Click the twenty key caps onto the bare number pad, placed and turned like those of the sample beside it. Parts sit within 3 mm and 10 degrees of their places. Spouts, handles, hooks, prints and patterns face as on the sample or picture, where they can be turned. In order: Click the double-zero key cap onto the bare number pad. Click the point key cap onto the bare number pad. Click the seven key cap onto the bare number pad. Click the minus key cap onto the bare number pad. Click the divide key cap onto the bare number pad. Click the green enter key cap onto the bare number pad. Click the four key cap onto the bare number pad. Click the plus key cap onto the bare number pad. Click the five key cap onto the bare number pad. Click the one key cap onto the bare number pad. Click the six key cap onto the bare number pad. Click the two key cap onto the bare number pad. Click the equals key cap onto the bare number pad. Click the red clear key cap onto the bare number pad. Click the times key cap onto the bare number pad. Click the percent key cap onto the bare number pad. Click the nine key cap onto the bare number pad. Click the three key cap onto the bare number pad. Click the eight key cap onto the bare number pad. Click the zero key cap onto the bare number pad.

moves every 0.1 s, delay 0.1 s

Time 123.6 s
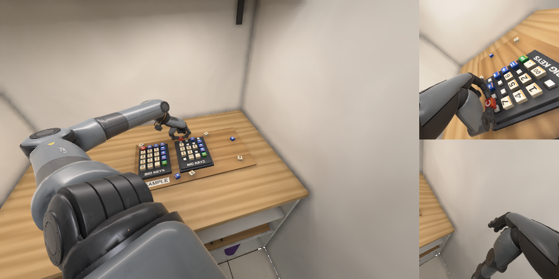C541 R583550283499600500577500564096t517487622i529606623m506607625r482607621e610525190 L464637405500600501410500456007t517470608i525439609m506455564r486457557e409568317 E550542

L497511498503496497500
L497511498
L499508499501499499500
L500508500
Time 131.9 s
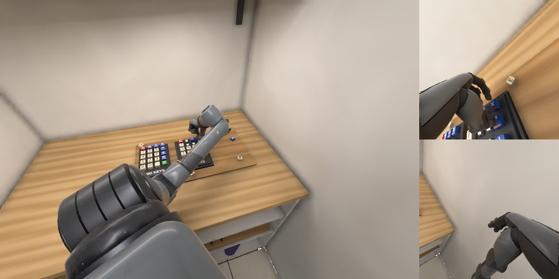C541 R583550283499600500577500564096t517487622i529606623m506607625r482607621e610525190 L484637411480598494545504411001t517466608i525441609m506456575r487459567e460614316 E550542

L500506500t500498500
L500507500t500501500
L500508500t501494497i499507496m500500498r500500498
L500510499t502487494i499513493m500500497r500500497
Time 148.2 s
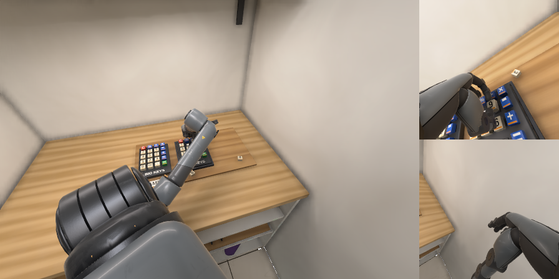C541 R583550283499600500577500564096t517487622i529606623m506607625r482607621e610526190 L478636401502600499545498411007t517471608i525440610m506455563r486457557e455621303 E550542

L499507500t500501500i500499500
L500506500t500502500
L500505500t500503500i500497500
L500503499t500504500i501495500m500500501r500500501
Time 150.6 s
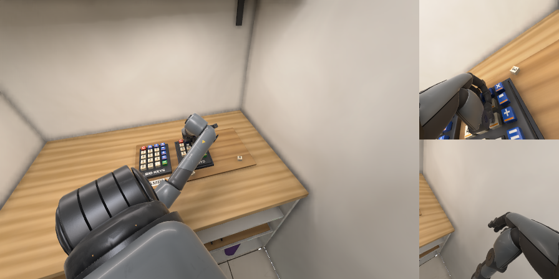C541 R583550283499600500577500564096t517487622i529606623m506607625r482607621e610526191 L478640402501600502545501411000t518461605i525446607m506456575r487460567e454621302 E550542

Li500494505
L499513501t498505505
L499508501t498506505i500493505
L499502501t498510505i501489505
L499498501499500501500t498518504i501482504
L502496503499498501500t499522503i502480502
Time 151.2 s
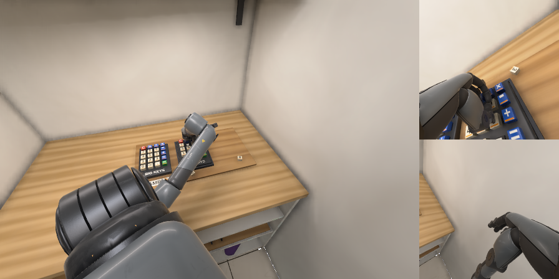C541 R583550283499600500577500564096t517487622i529606623m506607625r482607621e610526190 L478639401501600501545500411000t517465608i525440610m506456575r487460567e454621302 E550542

L513495515498490502500t499519501
L524495531497482504500t501504499i501493499e534483543
L533497542497477505500t501495498i500504498
L533500544498475505500t501492498i499508498e549463552
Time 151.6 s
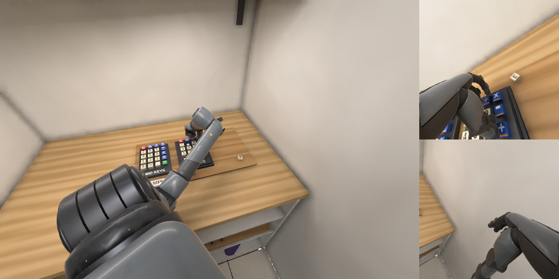C541 R583550283500600500577500564096t517487622i529606623m506607625r482607621e610525190 L485637410497600497560499420026t516483610i527424610m506456575r487460567e468615317 E550542

L527502536499479505500e543462543
L518503525499485504500
L509503512500492502500
hold
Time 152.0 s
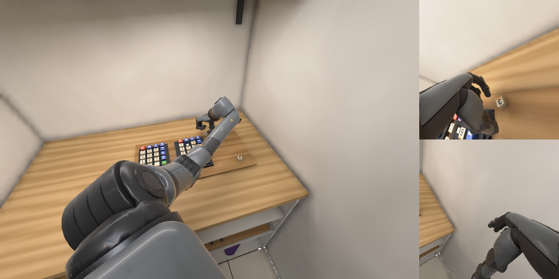C541 R583550283499600500577500564096t517487622i529606623m506607625r482607621e610525190 L496638423492599492580502440016t517476608i526431609m506456575r487460567e482601330 E550542

hold
L500500500
hold
hold
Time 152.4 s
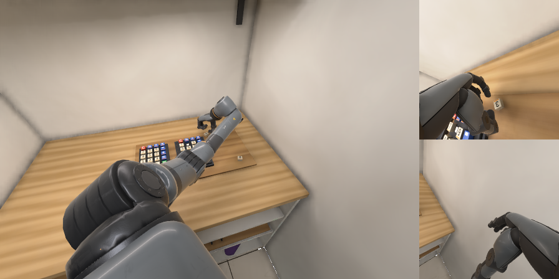C541 R583550283499600500577500564096t517487622i529606623m506607625r482607621e610525190 L496638424492599493580502440016t517476608i526431609m506456575r487460567e483601330 E550542

L497507503500499500500
L494514505
L495517504
L498516502i500503500
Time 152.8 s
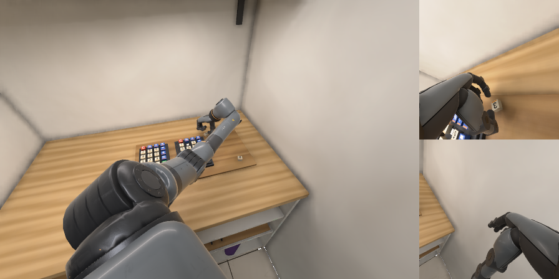C541 R583550283499600500577500564096t517487622i529606623m506607625r482607621e610525190 L494643425492599493581502441016t517476608i526431609m506456575r487460567e483600331 E550542

L500511500t500495500i499508500
L501505500t500490500
hold
L500500500t500499500i500500499
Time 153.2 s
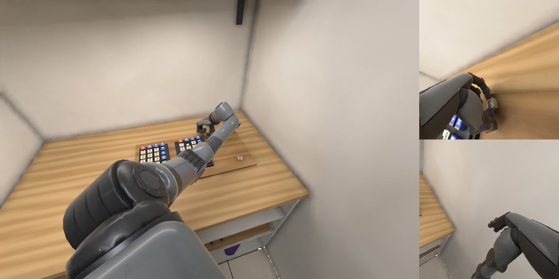C541 R583550283499600500577500564096t517487622i529606623m506607625r482607621e610525190 L495646426492599493581502441007t517470608i525437610m506456575r487460567e483600331 E550542

Lt501497496i499508495m500500498r500500498
Lt503489492i499516490m500500497r500500497
L500498500t503482490i498520488
L500493499m500500497r500500497
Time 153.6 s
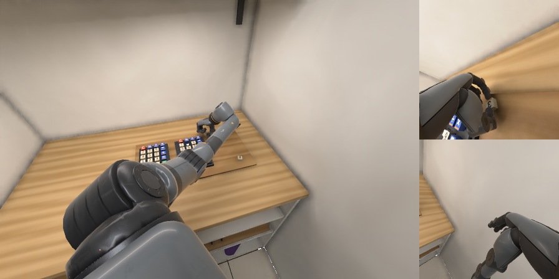C541 R583550283499600500577500564096t517487622i529606623m506607625r482607621e610525190 L495646425492599493581502441007t517471607i525439608m506456572r487459564e483600331 E550542

L500485499500502500500t503479491i498521488m500500497r500500497
L500478498500505500500m500500497
L499475496500511500500t504479490m500500497r500500497
L498476493500517500500t504480490i499519487m500500497
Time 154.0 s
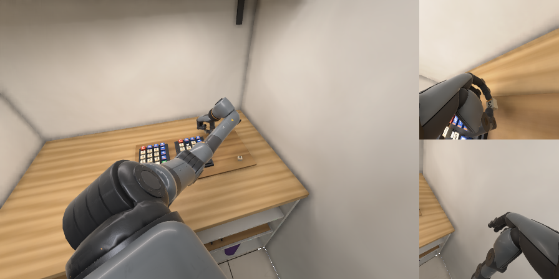C541 R583550283499600500577501564096t517487622i529606623m506607625r482607621e610525190 L494638424492599494575502434006t517471608i525440610m506456569r487459561e480603329 E550542

L498485490500525499500t504482491i499518488m500500497r500500497
L498495487499533500500t503483492i499517489m500500497r500499497
L497500485499539500500t503484493i499516490m500500497e458520477
L497501483500544499500t503485493m500499498e452516475
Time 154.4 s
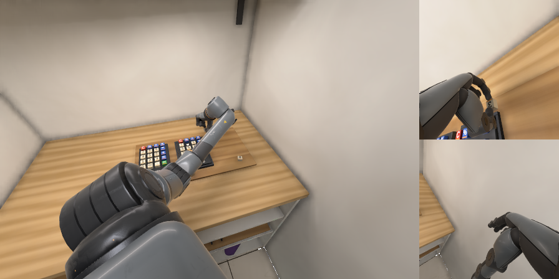C541 R583550283499600500577501564096t517487622i529606623m506607625r482607621e610525190 L493634419489599498537502407007t517471608i525440610m506456565r487459558e466611321 E550542

L496500481500546499500i499515490m500499498r500499499e452511476
L496500481500548499500t503486494i499515491e454504478
L496500481500548499500r500499499
L496500482499548499500i499514491
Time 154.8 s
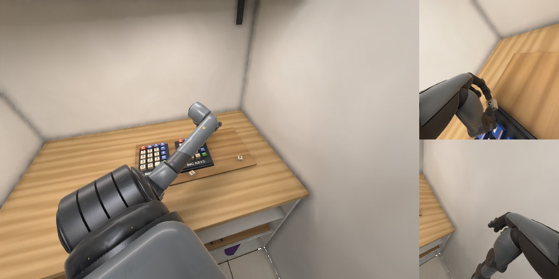C541 R583550283499600500577500564096t517487622i529606623m506607625r482607621e610526190 L492634411490599506468502405007t517471608i525440610m506455563r486458557e446613312 E550542

L496500482499548499500
L496499482499548499500
L495499482499548499500
L495500482499547499500
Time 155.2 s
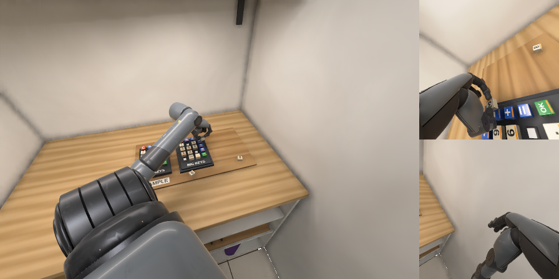C541 R583550283499600500577500564096t517487622i529606623m506607625r482607621e610526190 L490634403495599511414501450007t517471608i525440610m506455563r486457556e432606312 E550542

L495500482499548498500e492483514
L495499483499548498500e499484519
L496499483499548499500e504484523
L496499483499548500500
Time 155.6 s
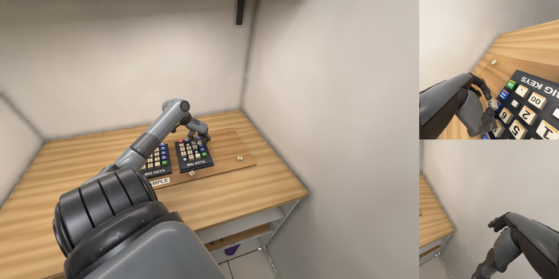C541 R583550283499600500577500564096t517487622i529606623m506607625r482607621e610525190 L488634395503599511402501519007t517471608i525440610m506455563r486457556e430599318 E550542

L496498484499546500500
L496498485499544500500e508479523
L496499486499538500500e501471522
L496499489499531500500e497467520
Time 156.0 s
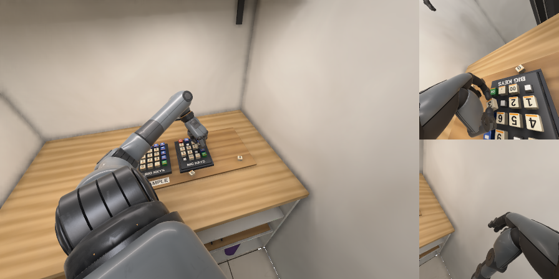C541 R583550283499600500577500564096t517487622i529606623m506607625r482607621e610525190 L487634388509599507433501574007t517471608i525440610m506455563r486457556e431590327 E550542

L497502492499523500500e498474515
L498504495499516500500e501483510
L499505497500509500500e501489507
L499505499e499493503
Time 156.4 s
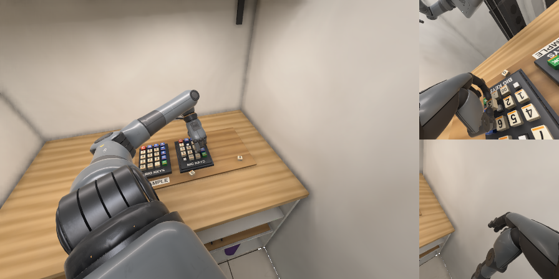C541 R583550283499600500577500564096t517487622i529606623m506607625r482607621e610525190 L486636386510599504455502589007t517471608i525440610m506455563r486457556e431582332 E550542

L499503499500501501500
hold
L500500500500500500500
hold
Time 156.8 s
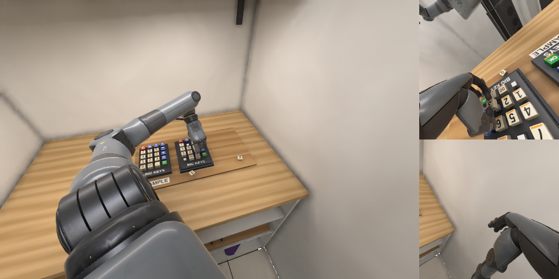C541 R583550283499600500577500564096t517487622i529606623m506607625r482607621e610525190 L486637386510599503456501590007t517471608i525440610m506455563r486457556e431581332 E550542

L500500500
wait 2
L500504500500498498500
L500508501500497497500t502490496i499511493
L500508501t501497499i500504498
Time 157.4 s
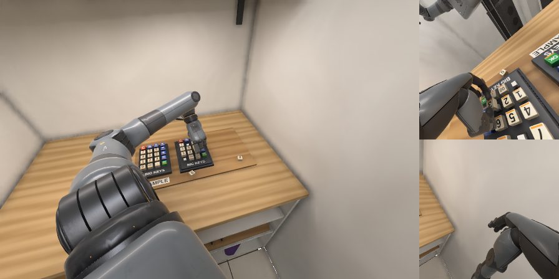C541 R583550283499600500577500564096t517487622i529606623m506607625r482607621e610525190 L486638386512599503454502589007t517471608i525440610m506455563r486457556e431582332 E550542

L500506500t500501500i500499500
L500505500
L500504500t500502500i500498500
L500503500t500503500i500497501
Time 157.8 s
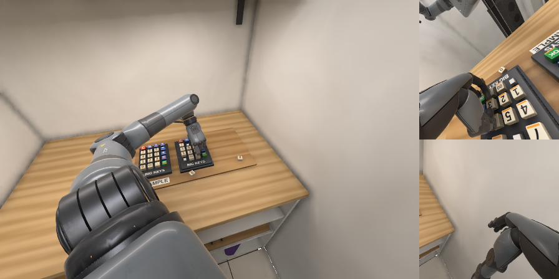C541 R583550283499600500577500564096t517487622i529606623m506607625r482607621e610526190 L486640386513599504453503588008t517472608i525439609m506455563r486457556e431583332 E550542

L499502501t500504500i500496501
L499497501500502501500t500505500i500494501
L499493500500503503500t501498500i500502499m500501512r500502510
L500493499500503502500t502488497i499512495m500501509r500502508
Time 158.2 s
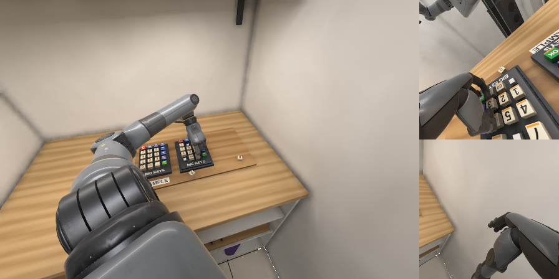C541 R583550283499600500577500564096t517487622i529606623m506607625r482607621e610525190 L486639386511599503455502589013t517475607i526436609m506455563r486457557e431582332 E550542

Lt503478492i498521489m500500505r500501504
Lt500501501i500499501m500500504r500500504
L500501500t499504503i500495505
L500504500
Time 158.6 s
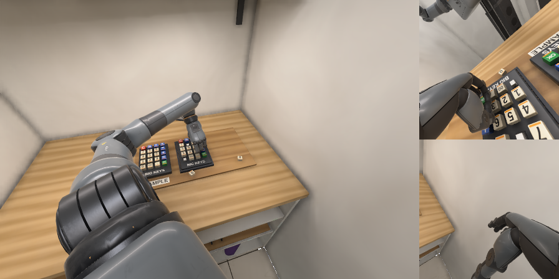C541 R583550283499600500577500564096t517487622i529606623m506607625r482607621e610525190 L486638386510599503457502590000t518464605i525447605m506456573r487459565e432582333 E550542

L500506500t499500502r500500501
L500506500t500498499i500503499
L500508500t501489496i499509495m500500498r500500498
L500511500t502485493i499514492m500500497r500500497
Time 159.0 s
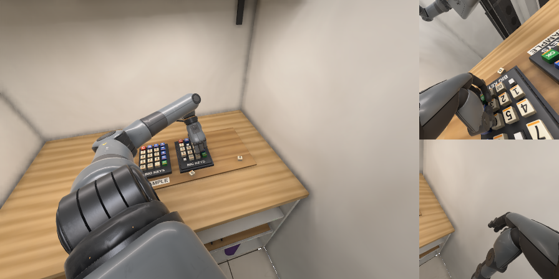C541 R583550283499600500577500564096t517487622i529606623m506607625r482607621e610526190 L486640386510599503457502590000t517466606i525445608m506457575r487459567e432583333 E550542

L500512500t501490496i499508495
Lt501495499i500503499m500500497r500500497
Lt501498501i500500501m500500497r500500497
Lt501500502i500499502m500500497
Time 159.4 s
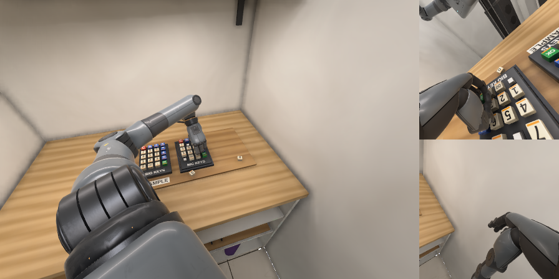C541 R583550283499600500577500564096t517487622i529606623m506607625r482607621e610526191 L486641387510599504457501590000t517460604i524450605m506456571r487459563e433583334 E550542

Lt500501502i500498502m500500497r500500497
Lt500503503i500497503m500500497
L500506500i500496503r500499498
L500502500t500504503m500499499
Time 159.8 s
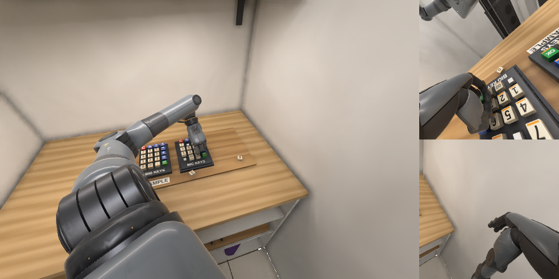C541 R583550283499600500577500564096t517487622i529606623m506607625r482607621e610526191 L486640387510599503457501590000t517461604i524449605m506456567r487459560e433583333 E550542

L499497500t500506503i501493504m500500501r500500501
L501494500500499500500t500511503i501488504m500500505r500501505
L510492499499493500500t499512503i501486502m500500506r500501506
L521491497499486500500t500509501m500500506r500500506
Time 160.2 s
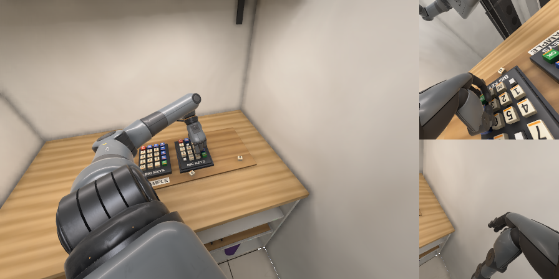C541 R583550283499600500577500564096t517487622i529606623m506607625r482607621e610525190 L488638386510599503453502588007t517470608i525438609m506456571r487460563e432582332 E550542

L536492496498476500500m500500504r500500503
L547494496497468501500
L552497496497464501500
L555499495497463502500e500507496
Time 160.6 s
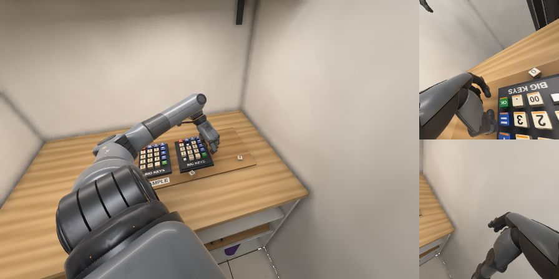C541 R583550283499600500577500564096t517487622i529606623m506607625r482607621e610525190 L506636384507600503420504560014t517475608i526432609m506456575r487460566e432586331 E550542

L554500495498463502500
L554501496498463502500
L552504496498465502500
L547506496498469502500
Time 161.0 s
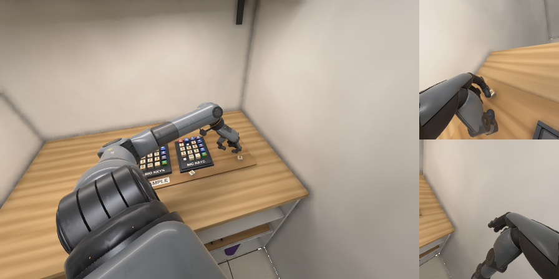C541 R583550283499600500577500564096t517487622i529606623m506607625r482607621e610525190 L529636382501600501401501510014t517475608i526432609m506456575r487460566e436589331 E550542

L533507497499478501500
L518507498500488500500
L507505499501495500500
hold
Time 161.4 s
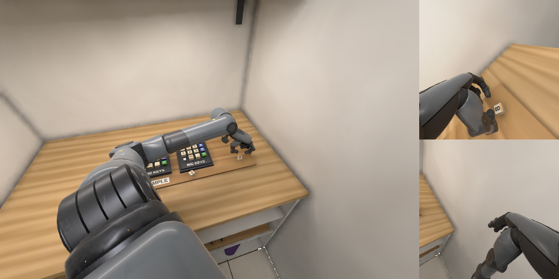C541 R583550283499600500577500564096t517487622i529606623m506607625r482607621e610525190 L538639381500600500401500489014t517475608i526432609m506456575r487460566e440592331 E550542

hold
hold
hold
L498507500
L497514499
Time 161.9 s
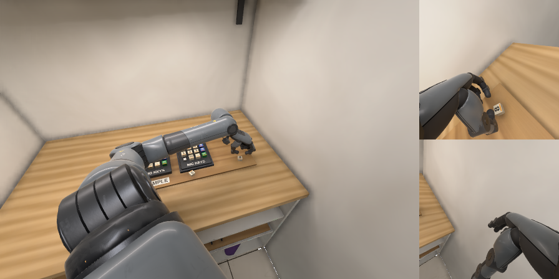C541 R583550283499600500577500564096t517487622i529606623m506607625r482607621e610525190 L538639381500600501401500488014t517475608i526432609m506456575r487460566e440592331 E550542

L498518499
L499516500t500497500i500503500
L500511500t500495500i500505500
L500505500i500505500
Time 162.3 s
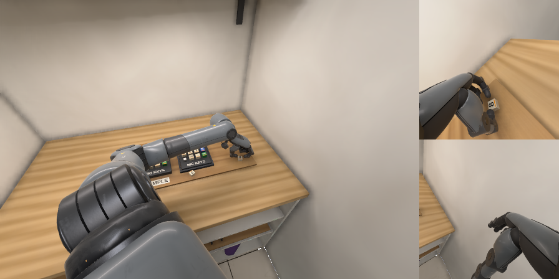C541 R583550283499600500577500564096t517487622i529606623m506607625r482607621e610525190 L538646381500600500401500489013t517474608i526434609m506456575r487460566e440594330 E550542

L500502500i500505500
Lt500501500i500501500
Lt501495497i500507496m500500498r500500499
L500500500t502486493i499515491m500500497r500500497
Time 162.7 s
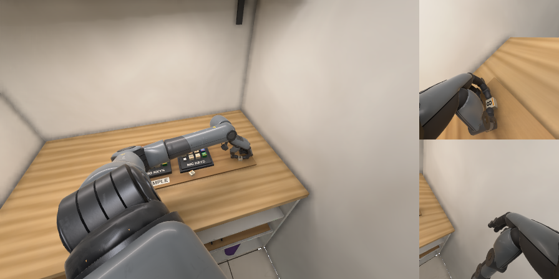C541 R583550283499600500577500564096t517487622i529606623m506607625r482607621e610525190 L538647381500600501401500488008t517471608i525437609m506456575r487460566e440594330 E550542

L500498500t503480489i499519487
L499493500t503481490i499519488m500500497r500500497
L492485502500499500500t503479490i498520488m500500497r500500497
L482477505500497500500m500500497
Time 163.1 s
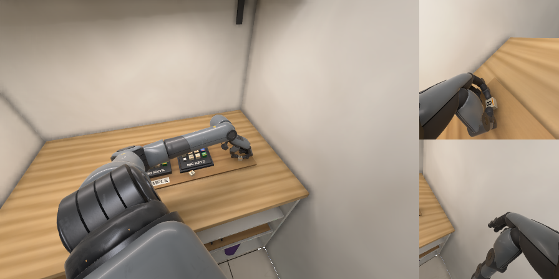C541 R583550283499600500577500564096t517487622i529606623m506607625r482607621e610525190 L537645381500600501401500488006t517470607i525438609m506456571r487460563e439593330 E550542

L467474509500495500500i498521487m500500497r500500497
L453475513500493500500m500500497r500500497
L446485515499492500500t504481490i499520487m500500497
L443494517499492500500t504482491i499519488m500500497r500499497
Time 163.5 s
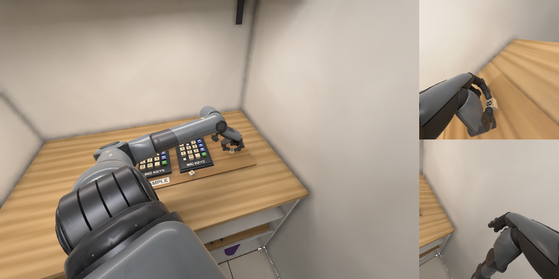C541 R583550283499600500577501564096t517487622i529606623m506607625r482607621e610525190 L521634386500600501402500480006t517470607i525438609m506456567r487460559e426586326 E550542

L442499517500491500500m500500497
L443500517500491500500t503483491
L443501517500491500500i499518489m500499498r500499499
L444501517500492500500t503483492
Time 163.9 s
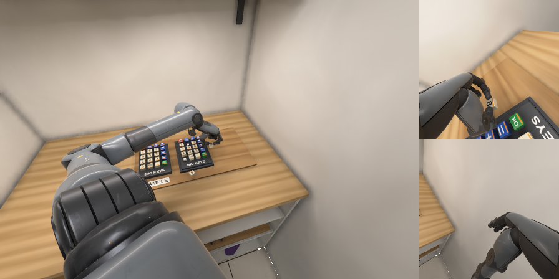C541 R583550283499600500577501564096t517487622i529606623m506607625r482607621e610525190 L496634393501600500406501467006t517470607i525439609m506456564r487459557e415583318 E550542

L449502515500493501500
L456504513500493501500
L471506508
L486505504500498500500
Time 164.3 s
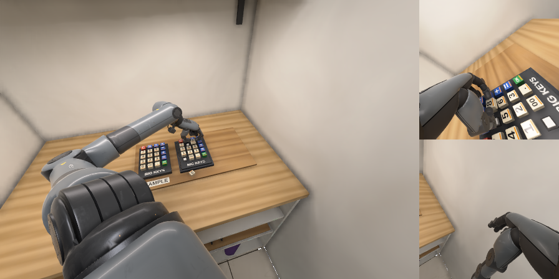C541 R583550283499600500577500564096t517487622i529606623m506607625r482607621e610525190 L476635400500600501410501457006t517470607i525439609m506455563r487458557e412583313 E550542

L495503502t503484492i499517489r500499500
hold
hold
hold
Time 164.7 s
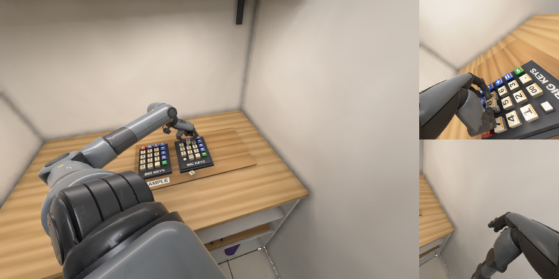C541 R583550283499600500577500564096t517487622i529606623m506607625r482607621e610525190 L473636400500600501410501456007t517470607i525439609m506455563r486457557e412584312 E550542

hold
L498504499500497500500
L497508499500495499500t502488494i499513492
L498508499t501496499i500505498
L500505500t500501500i500499500
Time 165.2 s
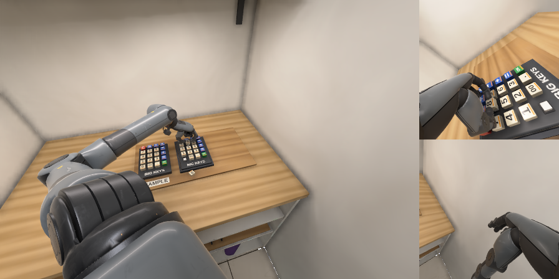C541 R583550283499600500577500564096t517487622i529606623m506607625r482607621e610525190 L473639400501600500412501452007t517470607i525439609m506455563r486457557e411585311 E550542

L500505500t500501500
L500504500t500502500i500497500
L499503500t500503500
L498502499i500497501
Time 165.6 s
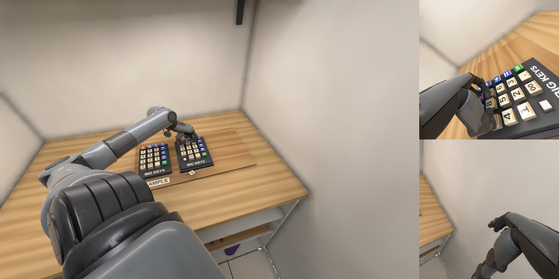C541 R583550283499600500577500564096t517487622i529606623m506607625r482607621e610525190 L473640401501600501412502453009t517471607i525438609m506455563r486457557e411585311 E550542

L499497499499502501500t500503500i500496501
L501493499499504501500t501499501i500502501m500501512r500503510
L502492500500503501500t501496501i500505500
L501495500t501491500
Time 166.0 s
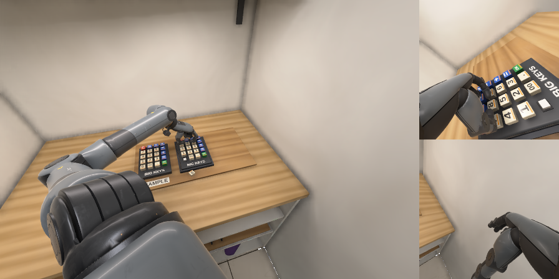C541 R583550283499600500577500564096t517487622i529606623m506607625r482607621e610525190 L473638400500600500410500456010t517473608i525436610m506457569r487459561e411584312 E550542

L500499500t500496500i499506500
L500502499t500498500i500504500
L500504500
L500506500t500498500
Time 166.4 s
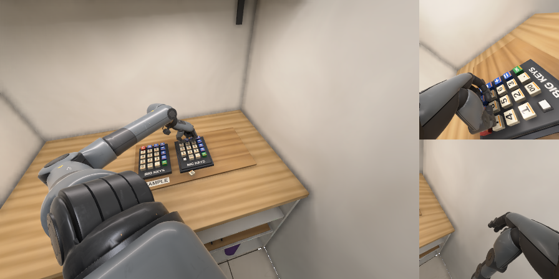C541 R583550283499600500577500564096t517487622i529606623m506607625r482607621e610525190 L473638400500600500410500456001t517467608i525443609m506456575r487460566e411584312 E550542

L500507500t500497500
L500508499t501494497i500506496m500500498r500500499
L500511499t502489494i499512492m500500497r500500497
L499512500t501490495
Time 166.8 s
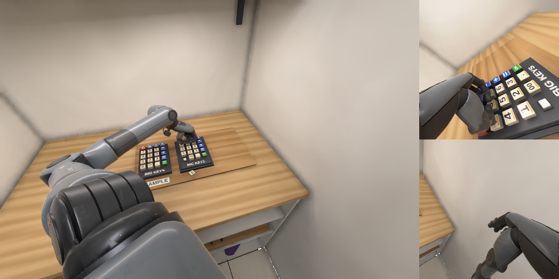C541 R583550283499600500577500564096t517487622i529606623m506607625r482607621e610525190 L473640400500600501410500456000t518463606i525447607m506456574r487460566e412585312 E550542

L499510500t501495499i500504499m500500497r500500497
Lt500498501i500501501m500500497r500500497
Lt500500501i500500501m500500497
Lt500501502i500498502m500500497r500500497
